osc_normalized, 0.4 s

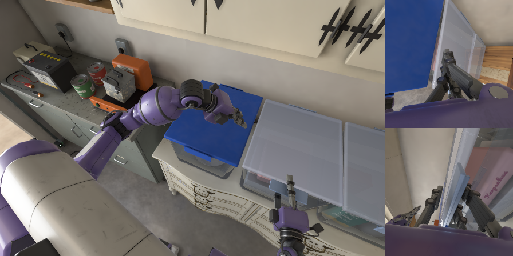R 452 -322 285, 98 20 -8, -8 0 -100, 33. L 566 -87 412, 42 -61 -67, 38 -55 74, 0. Camera 91 -134 981, 51 28 -81, 44 -90 -4

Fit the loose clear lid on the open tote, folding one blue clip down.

[-0.193, 0.002, 0.000, -0.003, 0.180, -0.003, 0.50, -0.092, -0.524, -0.163, 0.000, 0.000, 0.000, 0.99]
